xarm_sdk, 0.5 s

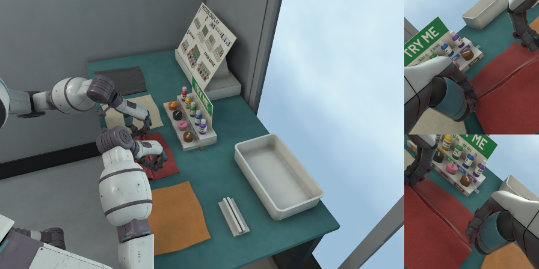R 567 67 58, 0 0 -100, 98 22 0, 0, tips 20 61 148, 30 69 154, 6 71 152. L 566 267 58, 0 0 -100, -98 18 0, 0, tips 23 -55 150, 29 -72 154, 5 -67 154. Base. Camera 457 -675 968, 28 65 -70, 93 -36 4
right.set_servo_cartesian([567.4, 67.4, 58.3, 179.9, -0.2, 102.7])
right.set_gripper_position(0)
right.move_thumb(20.2, 60.9, 147.6)
right.move_index(30.4, 69.1, 153.7)
right.move_middle(5.9, 70.7, 151.7)
left.set_servo_cartesian([565.9, 267.4, 57.5, -179.8, 0.2, -100.4])
left.set_gripper_position(0)
left.move_thumb(23.2, -54.8, 150.1)
left.move_index(28.6, -72.4, 153.7)
left.move_middle(5.5, -67.5, 153.9)
base.move(0.0, 0.0, 0.0)

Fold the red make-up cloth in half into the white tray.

right.set_servo_cartesian([568.4, 67.0, 77.4, 180.0, -0.1, 102.7])
right.move_thumb(21.4, 51.2, 152.6)
right.move_index(29.9, 64.9, 154.6)
right.move_middle(5.9, 68.9, 154.1)
left.set_servo_cartesian([567.4, 267.9, 76.9, -180.0, 0.1, -100.4])
left.move_thumb(24.7, -73.1, 141.8)
left.move_index(28.7, -56.1, 147.1)
left.move_middle(6.4, -58.4, 149.3)
